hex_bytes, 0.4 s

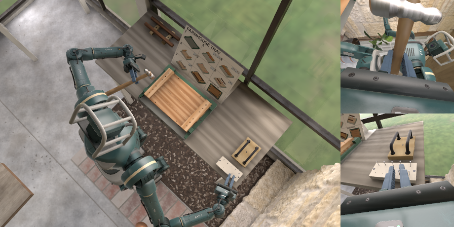R 235 1685 113, 40 34 85, 90 0 -43, 13. L -291 1533 636, 28 -9 -96, -30 -95 0, 23. Base. Camera 1744, -6 96 28, 100 6 0

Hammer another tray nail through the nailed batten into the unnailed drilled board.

7307FB8DE80278E7F1E26800800800800800800FDA800800800
